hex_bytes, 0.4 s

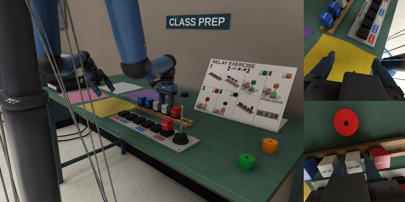R 74 382 1052, 0 100 0, 70 0 -72, 46. L -242 330 1155, 58 74 -34, -51 0 -86, 94. Base. Camera 436, 0 31 95, 100 -1 0

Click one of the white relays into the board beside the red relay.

800800800800800800EFA800800800800800800000800800800
